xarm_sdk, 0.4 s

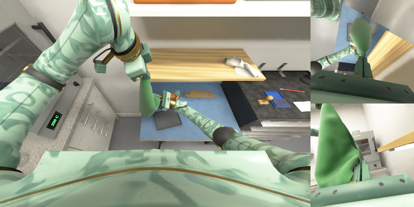R 439 31 1111, 15 91 38, 99 -16 -1, 3. L 370 30 1323, 31 -27 -91, 94 21 25, 2. Base. Head 0 58. Camera 86 0 1584, 53 0 -85, 0 -100 0
right.set_servo_cartesian([438.7, 31.2, 1111.3, -1.3, -67.7, -98.2])
right.set_gripper_position(19)
left.set_servo_cartesian([369.6, 30.1, 1322.7, 164.5, 18.5, 97.6])
left.set_gripper_position(15)
base.move(0.0, 0.0, 0.0)
head.move(-0.1, 58.0)

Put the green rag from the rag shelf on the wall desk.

right.set_servo_cartesian([437.7, 22.6, 1113.1, -0.7, -69.4, -99.0])
right.set_gripper_position(0)
left.set_servo_cartesian([369.8, 30.5, 1316.9, 164.1, 19.5, 98.2])
left.set_gripper_position(0)
base.move(0.0, 0.2, 0.0)
